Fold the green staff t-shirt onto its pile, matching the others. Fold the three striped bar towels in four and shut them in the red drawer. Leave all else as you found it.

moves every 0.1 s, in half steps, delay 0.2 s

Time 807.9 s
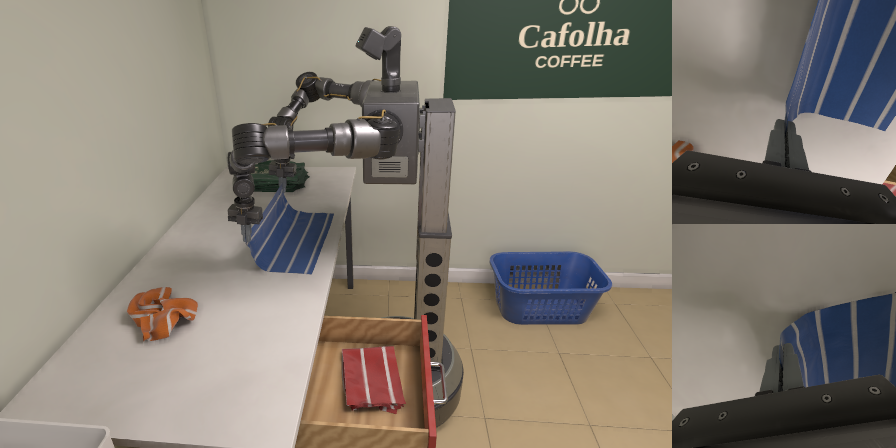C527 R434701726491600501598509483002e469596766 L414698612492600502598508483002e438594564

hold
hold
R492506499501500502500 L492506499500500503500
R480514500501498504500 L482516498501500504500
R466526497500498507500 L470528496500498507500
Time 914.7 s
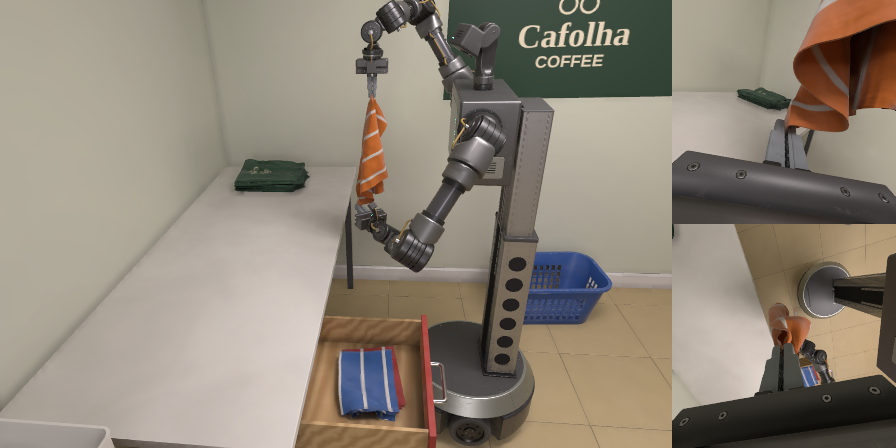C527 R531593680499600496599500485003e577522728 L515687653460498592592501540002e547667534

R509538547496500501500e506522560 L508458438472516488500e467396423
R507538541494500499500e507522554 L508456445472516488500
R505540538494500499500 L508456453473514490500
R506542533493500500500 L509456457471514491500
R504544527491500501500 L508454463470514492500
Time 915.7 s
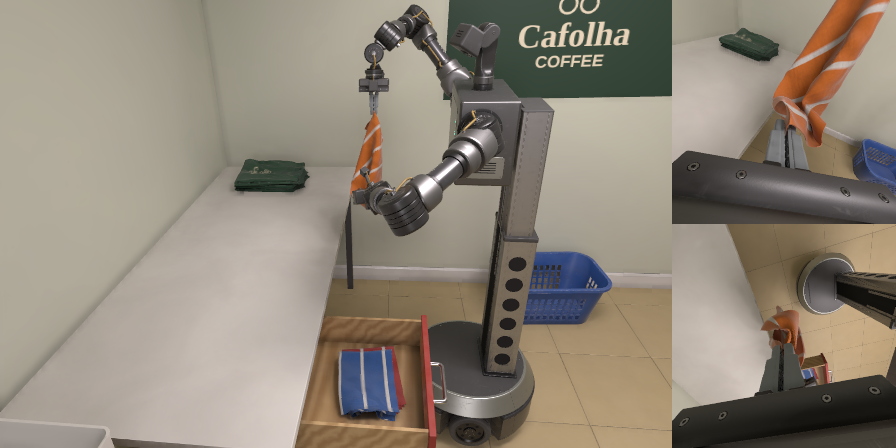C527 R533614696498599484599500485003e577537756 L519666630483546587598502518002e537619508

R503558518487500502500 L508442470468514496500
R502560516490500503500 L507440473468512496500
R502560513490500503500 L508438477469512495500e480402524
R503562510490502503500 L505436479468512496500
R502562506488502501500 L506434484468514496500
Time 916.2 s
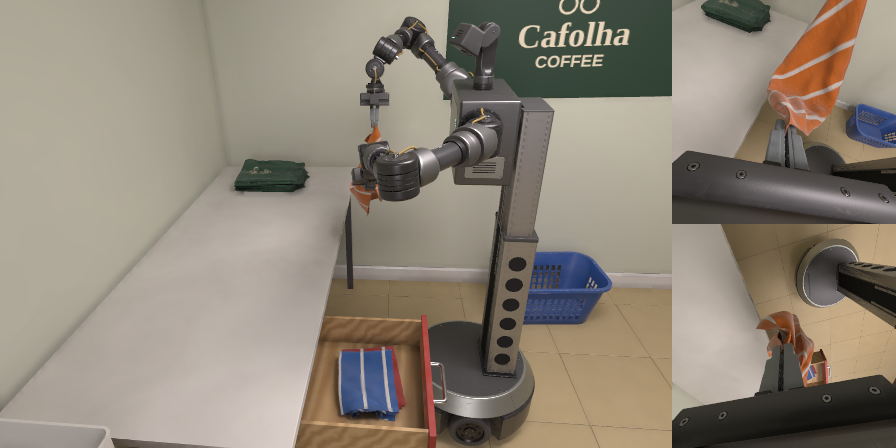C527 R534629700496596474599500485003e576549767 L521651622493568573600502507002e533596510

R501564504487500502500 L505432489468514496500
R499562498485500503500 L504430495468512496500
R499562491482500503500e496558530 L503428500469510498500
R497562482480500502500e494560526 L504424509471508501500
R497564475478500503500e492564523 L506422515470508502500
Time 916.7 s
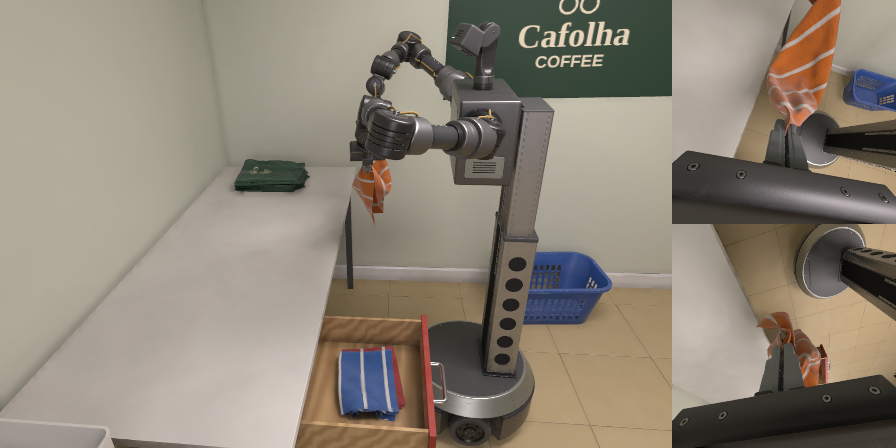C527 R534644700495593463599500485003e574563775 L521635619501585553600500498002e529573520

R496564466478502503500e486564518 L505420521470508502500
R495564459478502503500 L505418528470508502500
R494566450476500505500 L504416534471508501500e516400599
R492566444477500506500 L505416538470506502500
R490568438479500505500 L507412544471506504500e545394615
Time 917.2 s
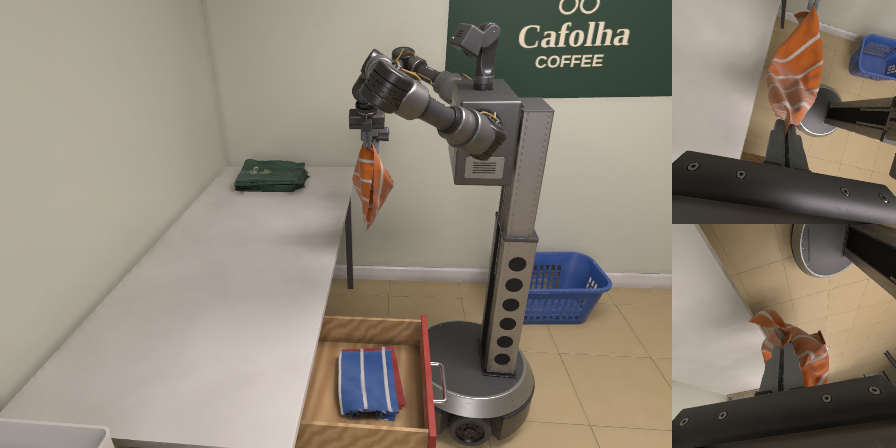C527 R533661691492584446599499485003e570580778 L522615624502596530600501491002e530549541

R488566435478502503500 L509412547471508504500e564394621
R491562435480500502500 L509418547474508501500e582400618
R493554441482500503500 L507426544477506502500e580420612
R494540453486500505500 L503442535482504503500e565446591
R494528465490502503500 L502460523488502501500e552464569
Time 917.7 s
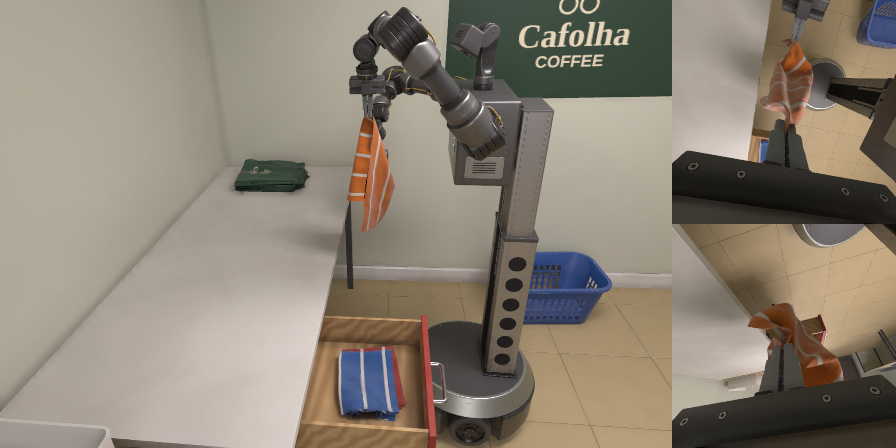C527 R530677676490573432599499485003e561598774 L524594636501600506599500486002e546525570

R495514479 L500480510494502502500
hold
R499500498
hold
hold
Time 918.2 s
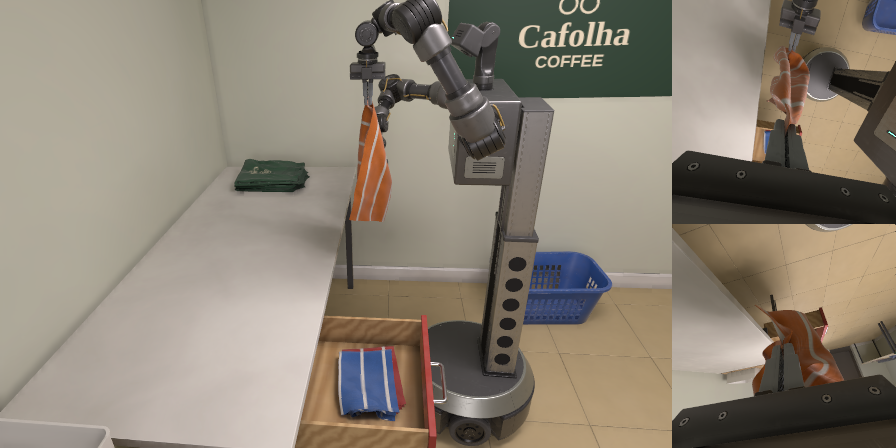C527 R530681671489569429599500485003e559604773 L524588639500600500599500485002e553520579

L501500502
hold
hold
hold
hold
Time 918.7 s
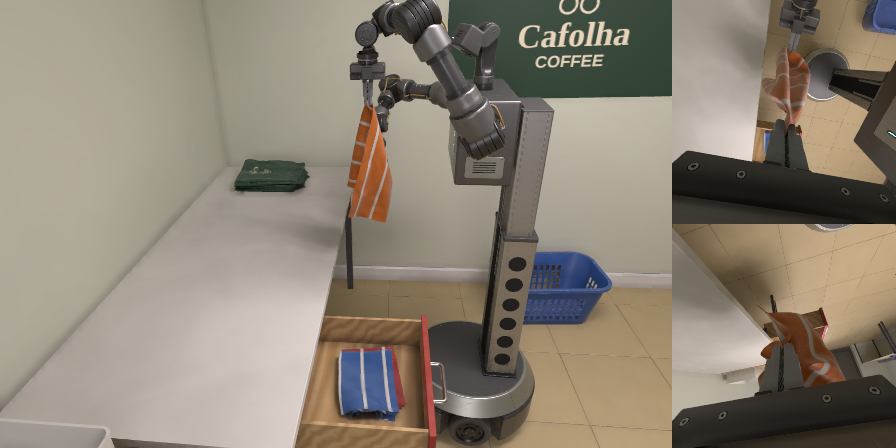C527 R530681672489570429599500485003e559604773 L524588639500600500599500484002e553520579

hold
hold
hold
hold
hold
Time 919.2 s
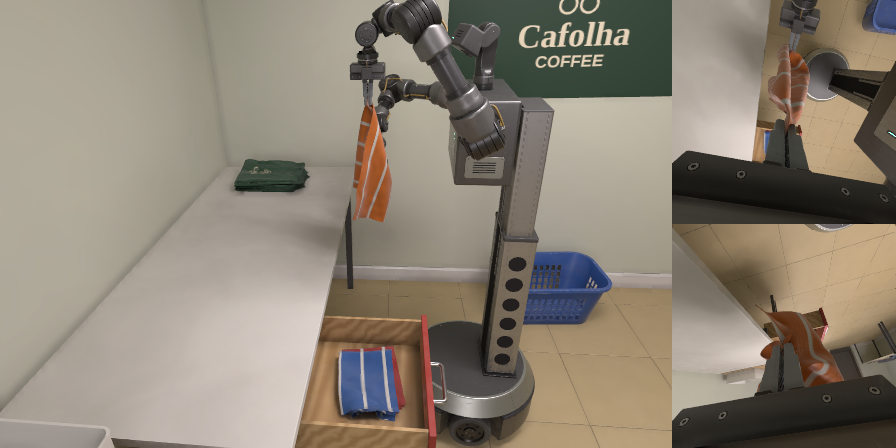C527 R530681672489570429599500485003e559604773 L524588639500600500599500485002e553520579

hold
hold
hold
hold
hold
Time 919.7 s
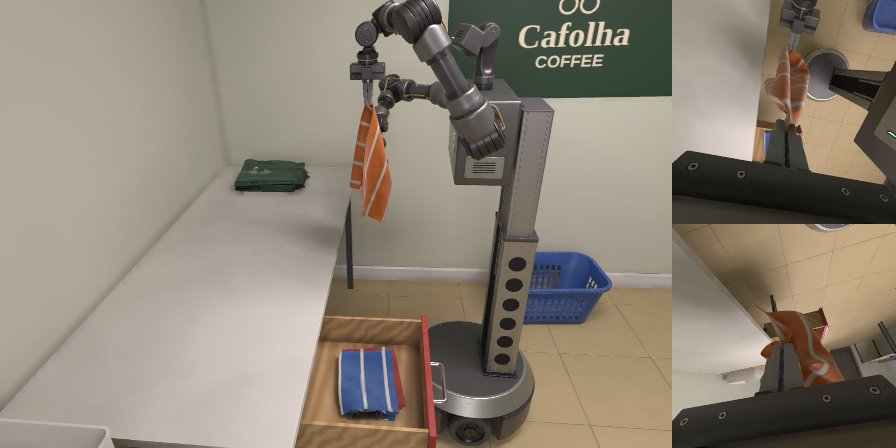C527 R530681672489570429599500485003e559604773 L524588639500600500599500485002e553520579

hold
hold
hold
hold
hold
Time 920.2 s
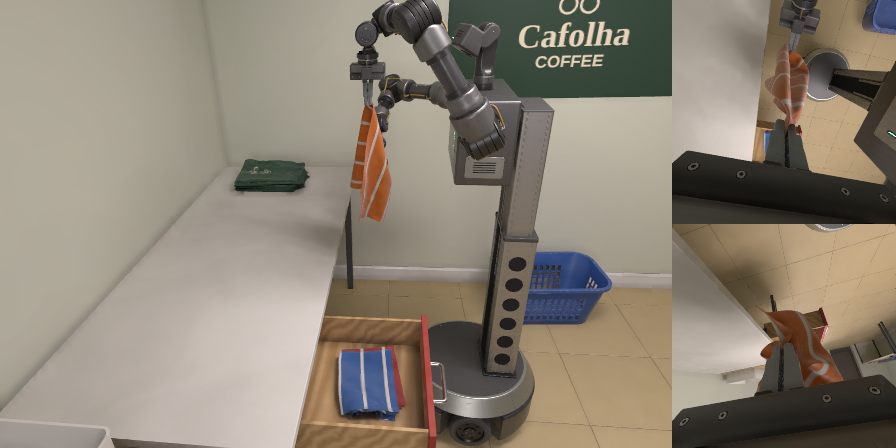C527 R530681672489570429599500485003e559604773 L524588639500600500599500485002e553520579

hold
hold
hold
hold
hold
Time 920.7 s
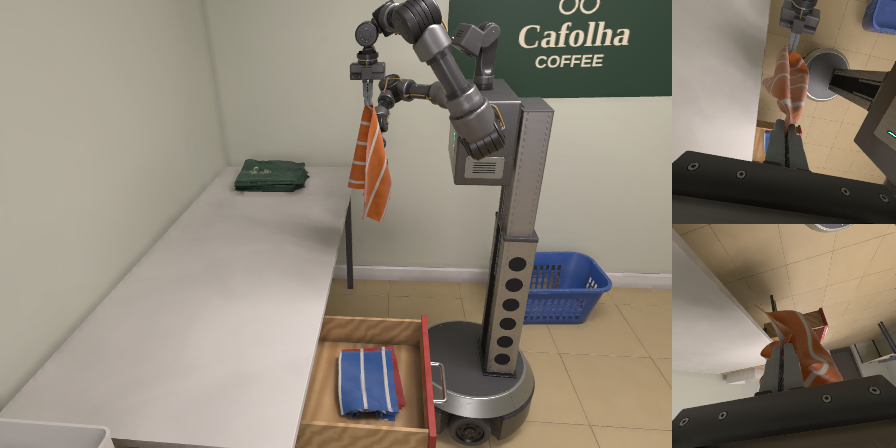C527 R530681672489570429599500485003e559604773 L524588639500600500599500485002e553520579

hold
hold
hold
hold
hold
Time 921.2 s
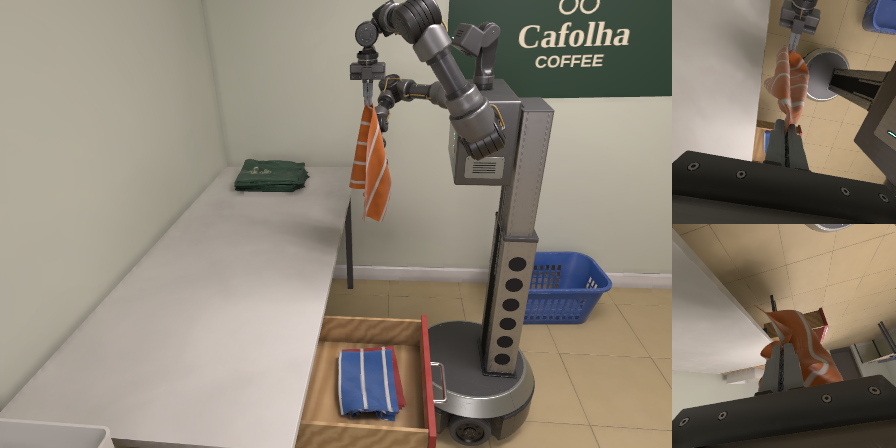C527 R530681672489570429599500485003e559604773 L524588639500600500599500485002e553520579

hold
hold
hold
hold
hold
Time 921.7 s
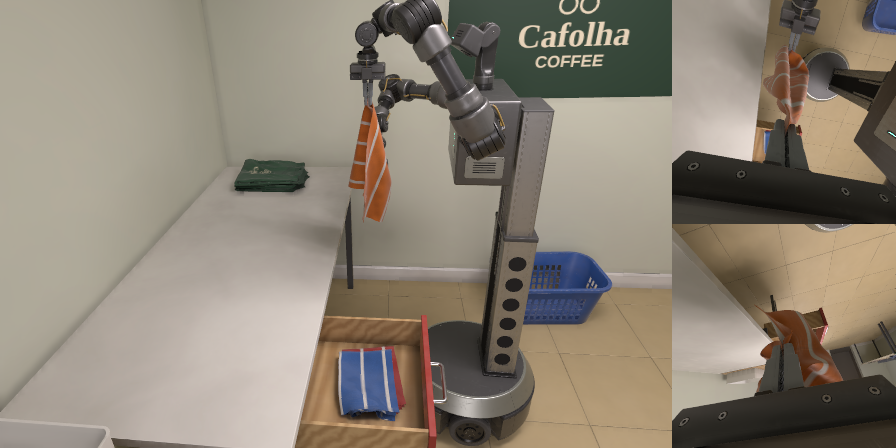C527 R530681672489570429599500485003e559604773 L524588639500600500599500485002e553520579

hold
hold
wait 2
R502502506497500502523
R503506515492498503528
R504510527487498502500
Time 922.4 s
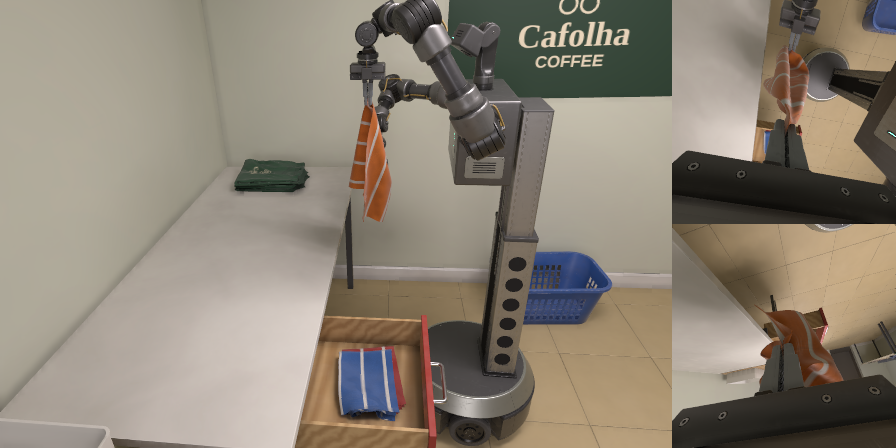C527 R530681672489569429599500485003e559604773 L524588639500600500599500485002e553520579

R504510534484500502520
R506512540482500503500
R506512540481500504504
R506514540480500502500
R506516535480500502500
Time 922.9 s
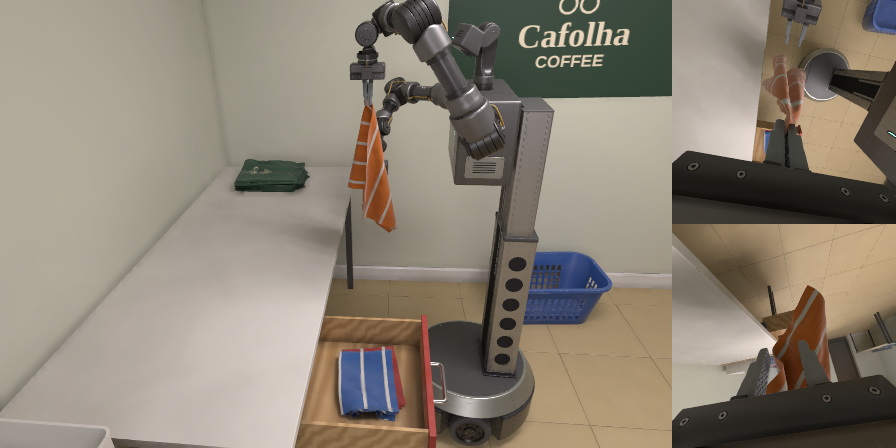C527 R531684680488559420599500485041e570610781 L524588639500600500599500484002e553520579

R506522533480500502500e533528516
R506526533480500502504e528526512
R505528531480500502500
R504530529481500504500
R504532527482500503500
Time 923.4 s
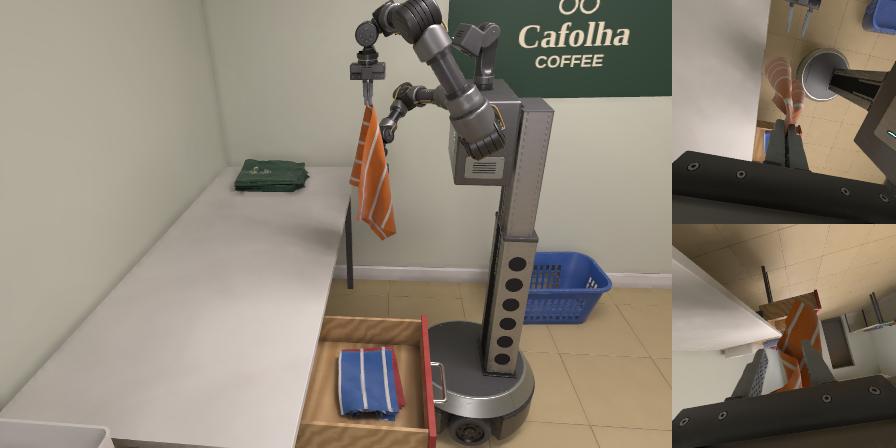C527 R532688688487545412599500486045e578617785 L524588639500600500599500485002e553520579

R503528522485502503503
R503522515487502502500
R501516509491500501500
R501508504
R500502500498500501500
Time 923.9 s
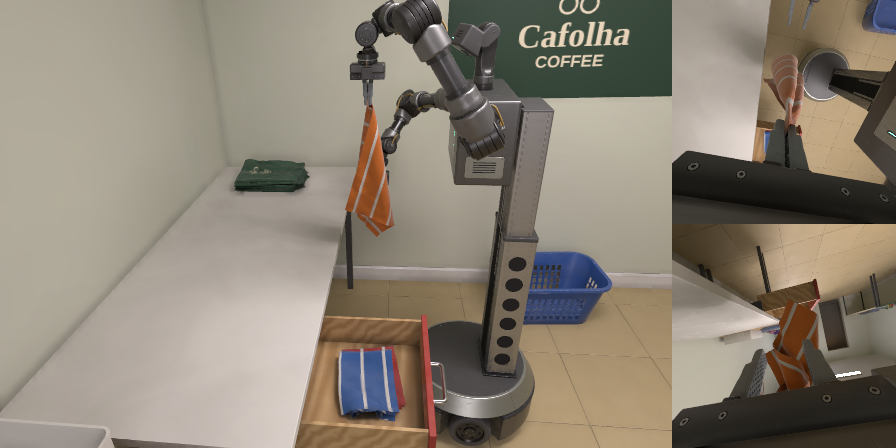C527 R533695694486532406599500485048e582625785 L524588639500600500599500485002e553520579

hold
hold
hold
hold
hold
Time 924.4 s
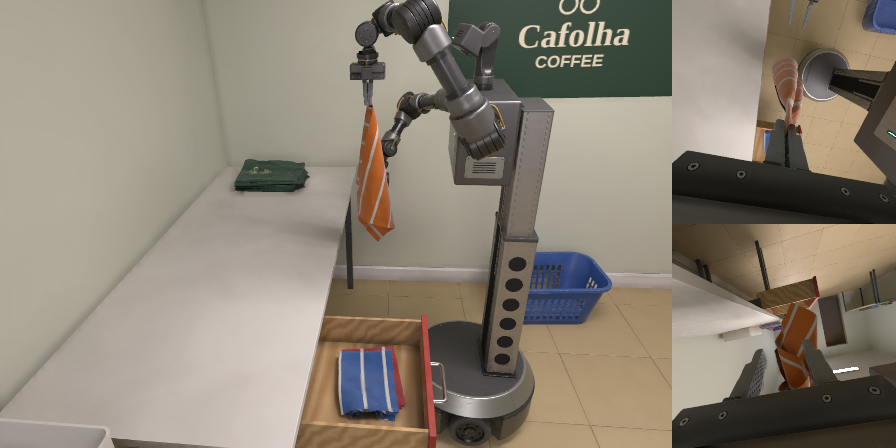C527 R533696694486531406599500485048e582626785 L524588639500600500599500485002e553520579

hold
hold
hold
hold
hold
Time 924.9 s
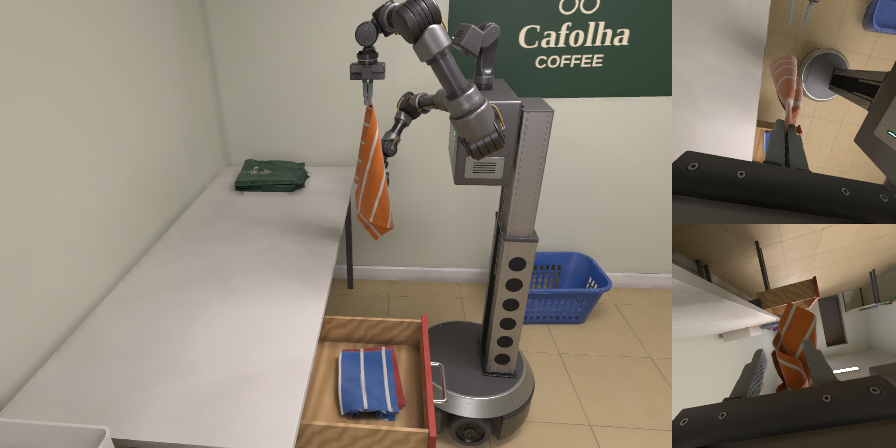C527 R533696694486531406599500485048e582626785 L524588639500600500599500485002e553520579

hold
hold
hold
hold
hold
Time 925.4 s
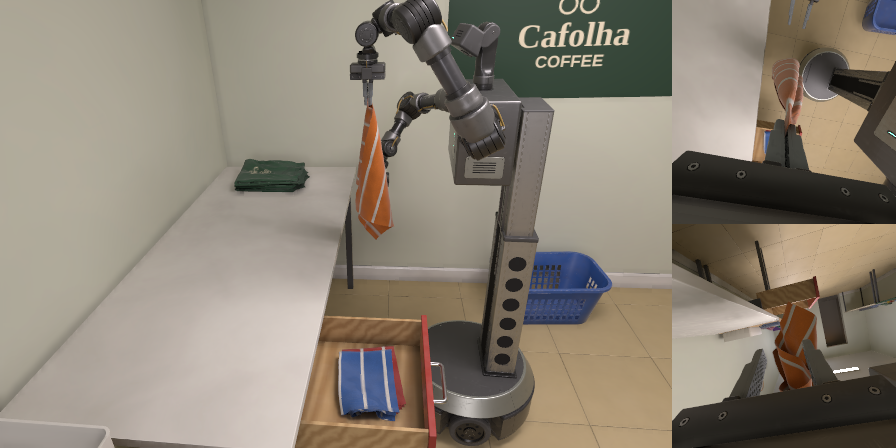C527 R533696694486531406599500485048e582626785 L524588639500600500599500485002e553520579

hold
hold
hold
hold
hold
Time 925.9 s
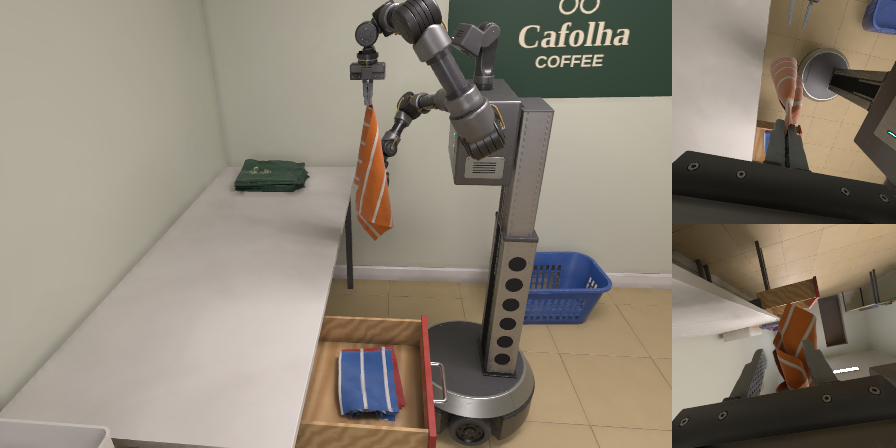C527 R533696694486531406599500485048e582626785 L524588639500600500599500485002e553520579

hold
hold
hold
hold
hold
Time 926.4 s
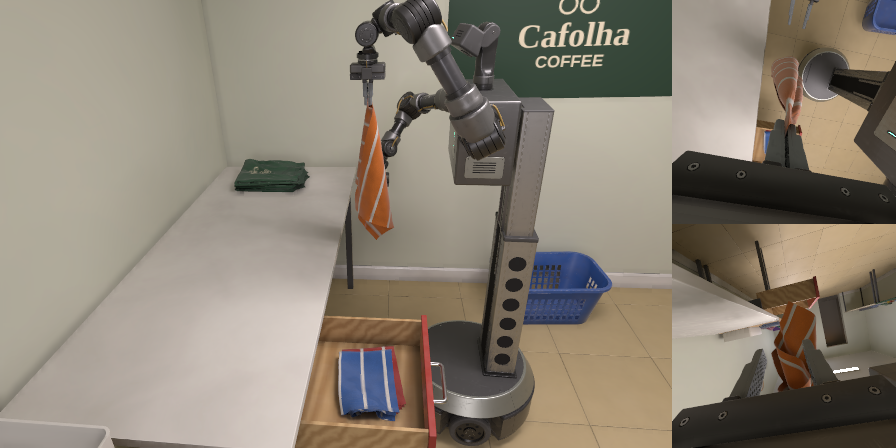C527 R533696694486531406599500485048e582626785 L524588639500600500599500485002e553520579

hold
hold
hold
hold
hold
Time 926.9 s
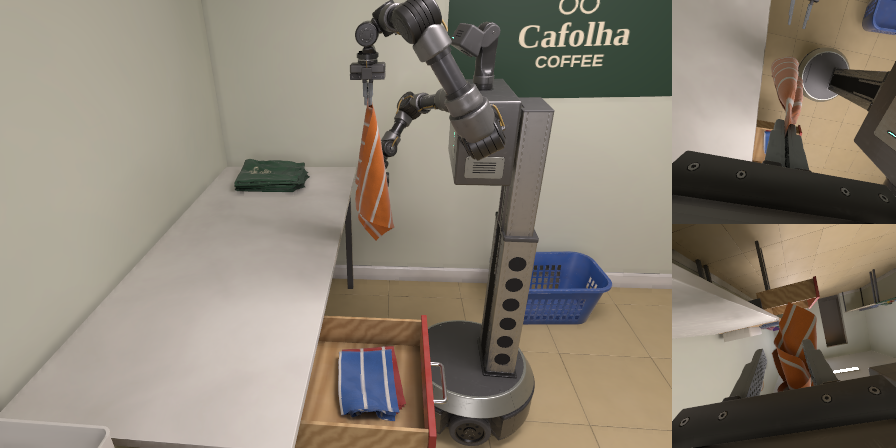C527 R533696694486531406599500485048e582626785 L524588639500600500599500485002e553520579

hold
hold
hold
hold
hold
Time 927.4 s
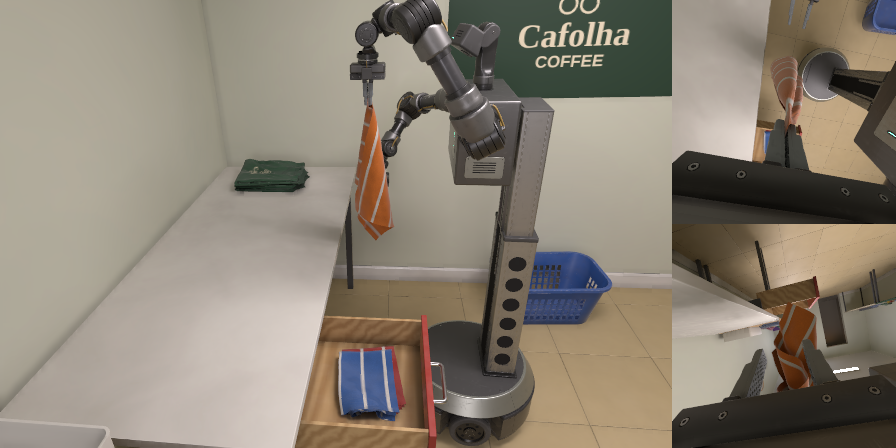C527 R533696694486531406599500485048e582626785 L524588639500600500599500485002e553520579

hold
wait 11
R489494491497500500500
R476490483494498499497
R462486471491496501500
R454482464488496501500
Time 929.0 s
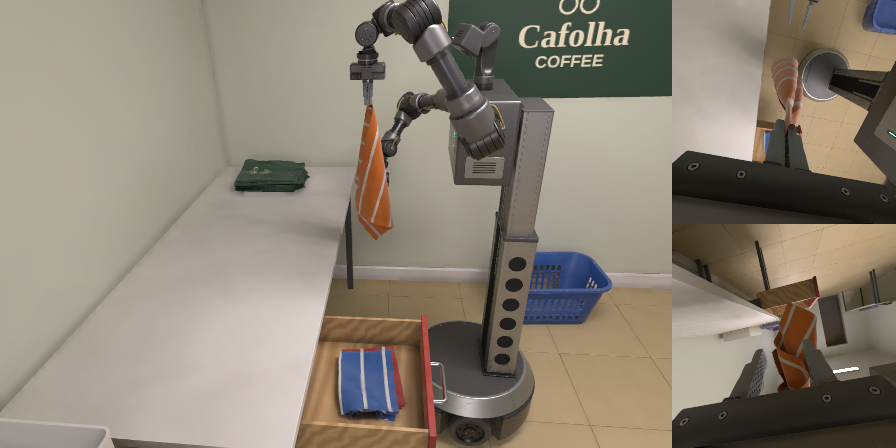C527 R531695692486529405599500486045e580626783 L525588639500600500599500485002e553520579

R450478454487496502500
R450478447484494502497
R455480444484494502500
R461480442486494500500
R467480440487496502500e461522459
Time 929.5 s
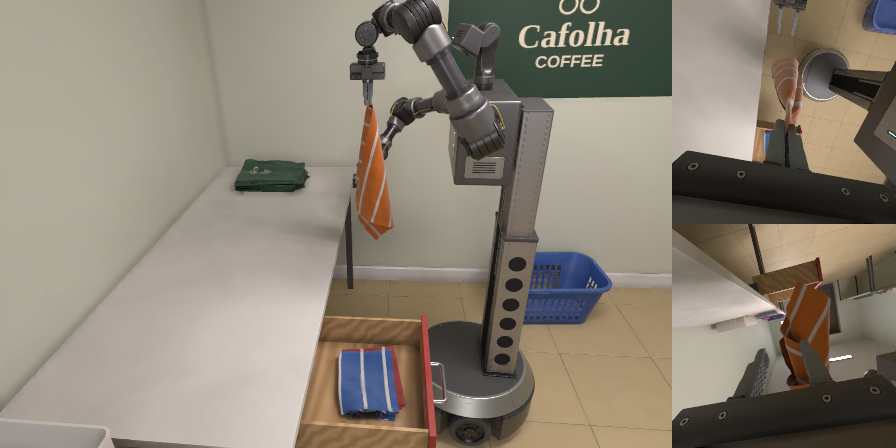C527 R520691682490519402600500490042e570633775 L524588639500600500599500485002e553520579

R475482437484496502495
R482484437484494502500
R485484434484494502500
R488486438486494500500
R492490444487496499497
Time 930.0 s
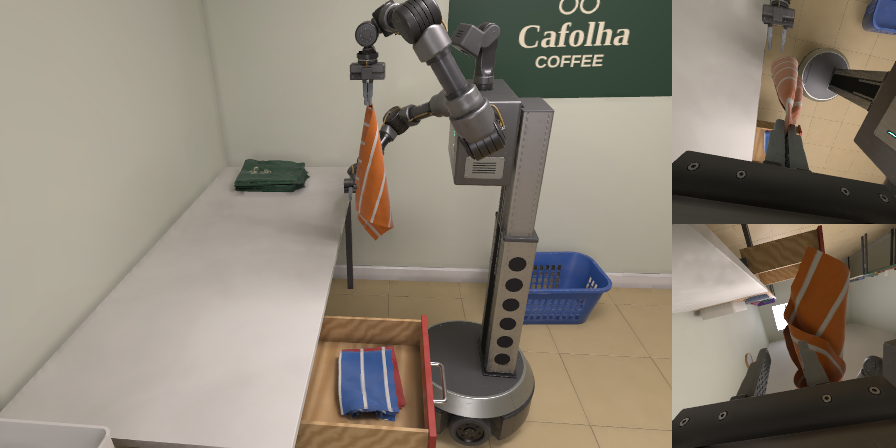C527 R513686667495506400600500495037e562640764 L524588639500600500599500485002e553520579

R493490456490496500500
R497494468493498500500
R497496485
R501500494
hold
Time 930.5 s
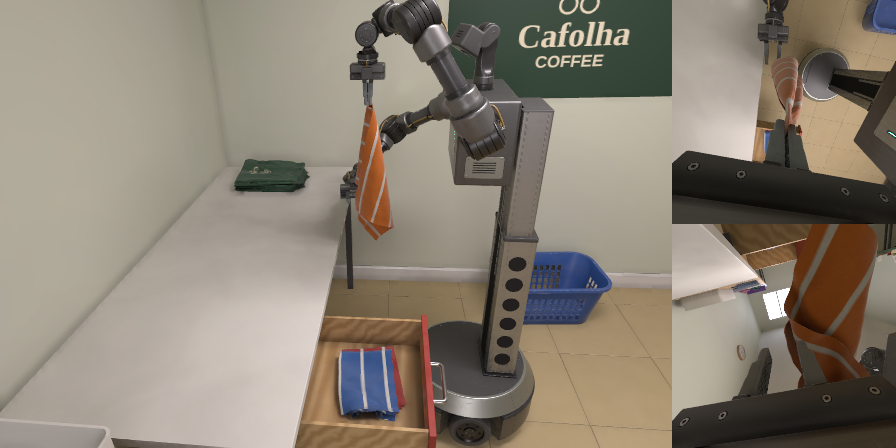C527 R511684656499497400600499499034e559646757 L524588639500600500599500485002e553520579

hold
hold
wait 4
R496500491
R492500479
R493498466
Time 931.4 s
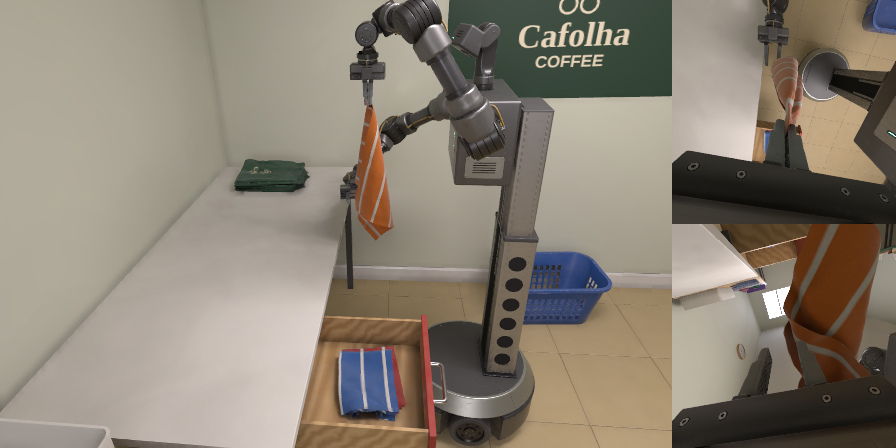C527 R511684655498497400600500498034e559646757 L524588639500600500599500485002e553520579

R495498459
R500498458
R501498463
R501498474
R501498484500500500492
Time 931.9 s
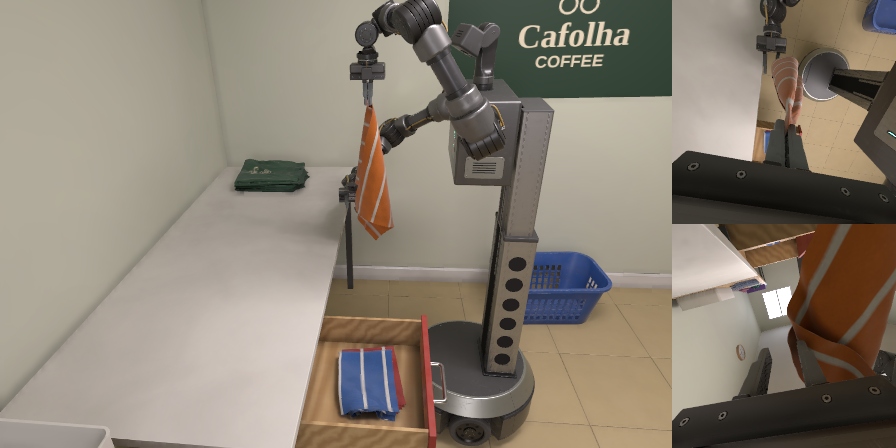C527 R510684645498496400600499499034e556647751 L524588639500600500599500485002e553520579

R504500492
R505500497500500500484
R507500500
R507500500500500500492
R507500500
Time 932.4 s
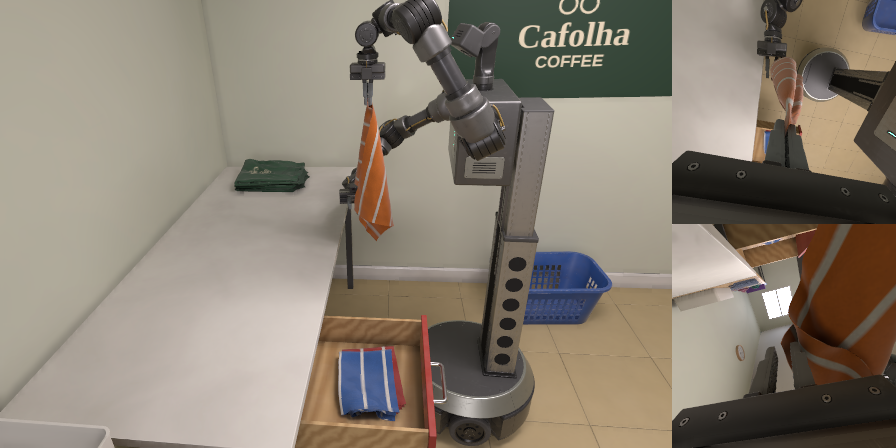C527 R511684644498496400600499498018e556648750 L524588639500600500599500485002e553520579

R507500500500500500496e496494501
Re497492502
R504498499
hold
hold
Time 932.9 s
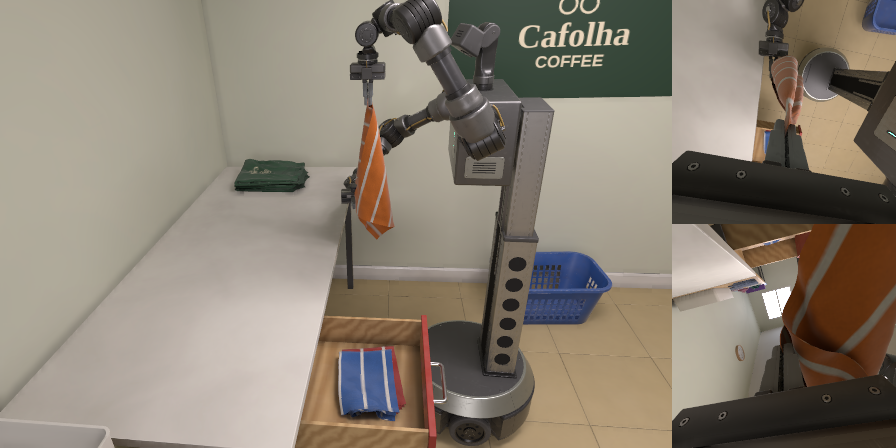C527 R512683644498497400600499498003e555647751 L524588639500600500599500485002e553520579

hold
R503500500500500500495
hold
hold
hold
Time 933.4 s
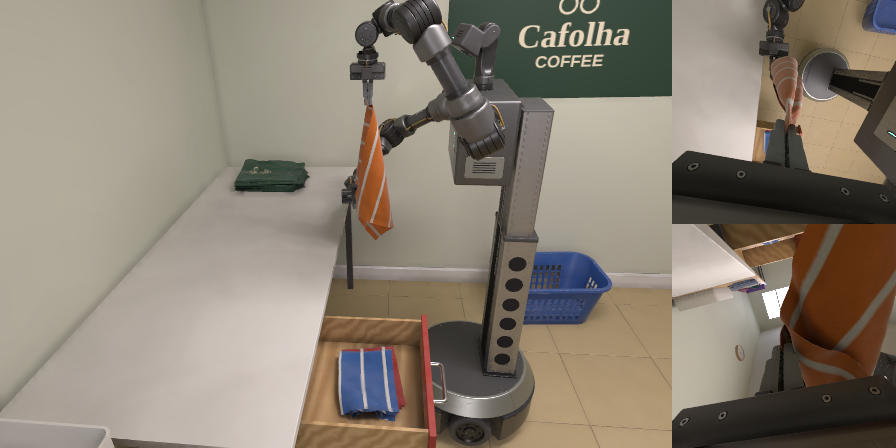C527 R513684644498496400600499498002e556647751 L524588639500600500599500485002e553520579

hold
hold
hold
hold
hold
